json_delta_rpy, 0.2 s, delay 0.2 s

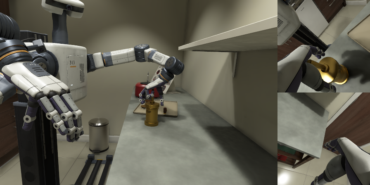R 343 -470 1000, 0 0 -100, 100 0 0, 96, tips 15 -12 123, 21 106 124, 4 106 125, -13 107 122, -28 104 102. L 482 127 921, 0 1 -100, 99 -12 0, 89, tips 16 5 124, 24 -98 125, 6 -99 125, -10 -41 60, -22 -40 55. Base. Camera 582 -774 1147, -19 96 -19, 98 20 3

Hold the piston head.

{"left": {"position": {"x": 1.1, "y": 0.2, "z": 0.5}, "rotation": {"roll": -0.4, "pitch": -0.1, "yaw": 23.2}, "grip": 0.90}}
